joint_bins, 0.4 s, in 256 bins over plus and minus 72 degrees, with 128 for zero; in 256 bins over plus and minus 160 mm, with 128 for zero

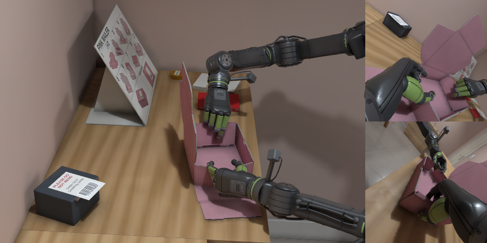R joints 58 40 -58 83 102 -64 -65, 525 -116 38, 15 20 -97, -1 98 20, 15, tips 15 22 125, 17 54 122, 6 49 67, -10 43 56, -22 42 51. L joints 33 46 -50 95 121 -14 16, 537 89 72, 5 -98 -18, -100 -6 2, 28, tips 15 -17 124, 14 -76 125, 6 -43 74, -10 -41 66, -22 -39 59. Torso joints 352. Base. Camera 747 1318 872, -7 -87 -48, -100 7 3

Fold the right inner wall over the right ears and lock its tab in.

129 127 126 128 124 128 130 1 128 128 128 128 128 128 128 128 128 128 128 128 128 128 128 128 128 128 128 128 128 128 82 128 128 128 129 127 129 128 128 128 128 128 128 128 128 128 128 128 128 128
